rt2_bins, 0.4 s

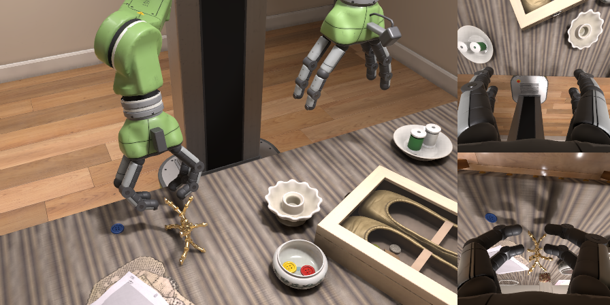R 534 -369 38, 31 2 -95, -9 100 -1, 32, tips 18 -24 131, 18 24 130, -18 24 130, -18 -24 130. L 528 -43 166, 0 0 -100, 0 -100 0, 126, tips 18 74 147, 18 -74 147, -18 -74 147, -18 74 147. Camera 1059 -492 562, -71 32 -63, 41 91 0

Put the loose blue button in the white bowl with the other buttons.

0 130 114 126 127 147 156 190 128 128 128 128 128 128 128 128 128 128 128 128 127 128 128 128 128 128 0 128 128 128 128 128 128 128 128 128 128 128 128
